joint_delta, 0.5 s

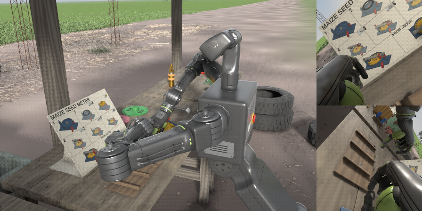R joints 112 47 -128 132 64 -22 14, 364 -63 83, 22 9 -97, 14 98 12, 2, tips 18 34 107, 19 57 108, 7 45 65, -10 42 57, -22 41 52. L joints 82 55 -95 136 25 -78 88, 453 156 100, 28 -3 -96, -96 4 -28, 39, tips 15 -4 124, 16 -73 108, 6 -43 74, -10 -40 66, -21 -39 60. Torso joints 377. Base. Camera -180 1049 714, 40 -85 -35, -91 -42 -2

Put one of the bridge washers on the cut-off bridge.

R536768551521713406177498t500504498i501496498m500500501r500500500l501499501 L445327492486542359602480t502483483i501505500m500500501r500500500l500500500 T498 B500500500
